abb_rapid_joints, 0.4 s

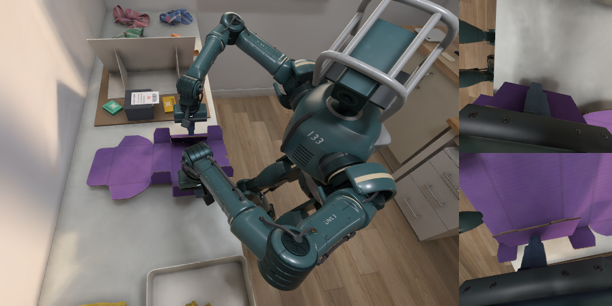R joints 114 41 -113 105 -74 79 -30, 447 -174 122, 0 0 -100, 100 -1 0, 0. L joints 111 26 -110 100 108 -78 -23, 445 85 119, -1 0 -100, 100 -1 -1, 0. Torso joints 333. Base. Camera 475 416 815, -18 -56 -81, -98 17 10
T_ROB_R: MoveAbsJ [114.2,40.7,-113.3,105.1,-74.1,79.0,-30.4], vmax, fine, tool0;
T_ROB_R: g_MoveTo 0.0;
T_ROB_L: MoveAbsJ [111.5,26.4,-109.9,99.8,107.9,-77.7,-22.5], vmax, fine, tool0;
T_ROB_L: g_MoveTo 0.0;
Set_torso [332.9];
Set_base [0.0,0.0,0.0];

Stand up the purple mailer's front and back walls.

T_ROB_R: MoveAbsJ [118.1,41.4,-111.0,103.7,-70.1,83.8,-32.3], vmax, fine, tool0;
T_ROB_R: g_MoveTo 0.2;
T_ROB_L: MoveAbsJ [115.0,27.3,-107.4,98.4,111.8,-82.1,-24.3], vmax, fine, tool0;
Set_base [-0.1,-0.1,0.0];
